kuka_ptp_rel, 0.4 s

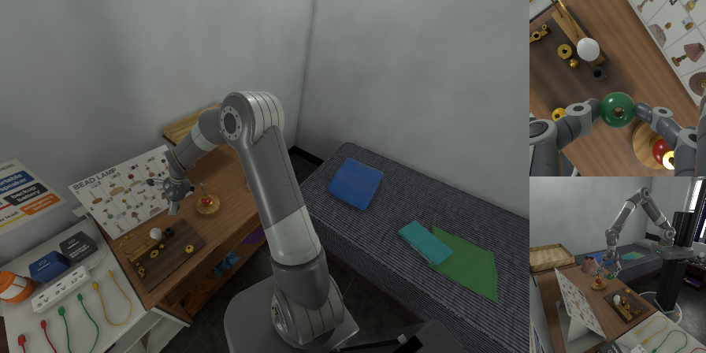R joints 4 39 28 101 -8 35 25, 626 263 944, 13 35 -93, 95 -32 1, 37, tips 0 -31 176, 30 106 171, 0 30 178, -30 100 174. Torso joints 781. Base. Camera 12 123 1650, 62 -29 -73, -43 -90 0

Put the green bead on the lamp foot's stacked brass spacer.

PTP_REL {A1 5.62, A2 -6.61, A3 -1.80, A4 1.83, A5 2.01, A6 2.26, A7 5.72}
GRIP(22.8)
